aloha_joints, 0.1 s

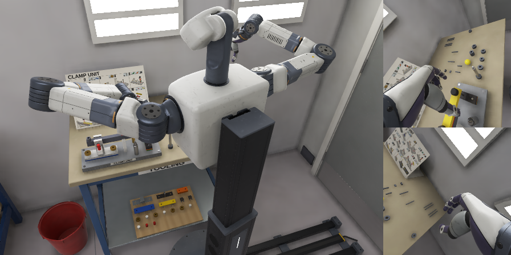R joints 74 93 -56 121 88 -70 20, 450 -401 386, 0 -1 -100, 99 17 0, 36, tips 15 21 124, 24 72 125, 6 72 125, -10 40 66, -22 39 59. L joints 104 46 -125 122 68 -28 27, 449 90 192, -1 0 -100, -50 87 0, 59, tips 15 6 125, 15 -93 125, 6 -44 75, -10 -40 66, -21 -39 60. Torso joints 833. Base. Camera -554 495 1015, 64 -43 -63, -55 -84 2
[1.810, 0.800, -2.185, 2.125, 1.180, -0.497, 0.465, 0.62, 0.015, 0.006, 0.125, 0.015, -0.093, 0.125, 0.006, -0.044, 0.075, -0.010, -0.040, 0.066, -0.021, -0.039, 0.060, 1.295, 1.629, -0.982, 2.111, 1.530, -1.220, 0.346, 0.37, 0.015, 0.021, 0.124, 0.024, 0.072, 0.125, 0.006, 0.072, 0.125, -0.010, 0.040, 0.066, -0.022, 0.039, 0.059, 0.833, 0.000, 0.000, 0.000]

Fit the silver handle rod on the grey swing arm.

[1.773, 0.760, -2.139, 2.143, 1.098, -0.540, 0.571, 0.46, 0.015, -0.005, 0.123, 0.015, -0.081, 0.112, 0.006, -0.044, 0.075, -0.010, -0.040, 0.066, -0.021, -0.039, 0.060, 1.295, 1.629, -0.983, 2.108, 1.530, -1.219, 0.343, 0.37, 0.015, 0.021, 0.124, 0.024, 0.072, 0.125, 0.007, 0.072, 0.125, -0.010, 0.040, 0.066, -0.021, 0.039, 0.059, 0.833, 0.000, 0.000, 0.000]
